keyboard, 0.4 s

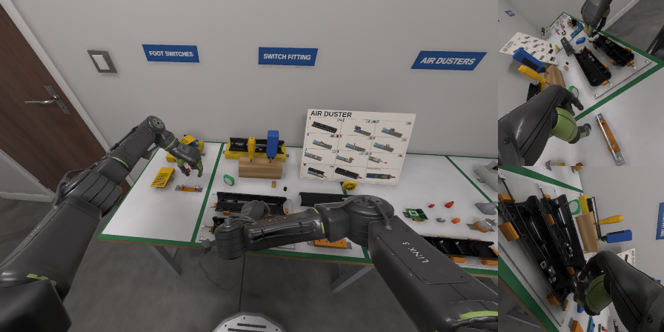R 45 559 299, 56 82 12, -12 -7 99, 0, tips 18 35 106, 19 54 108, 7 43 68, -10 41 61, -22 40 55. L -221 541 498, -1 100 0, -100 -1 8, 18, tips 15 -24 124, 15 -70 125, 6 -43 74, -10 -40 66, -22 -39 60. Base. Camera 636, 0 71 71, 100 0 0

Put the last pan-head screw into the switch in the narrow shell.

R> a54 f15 s8 k1 q5 l10
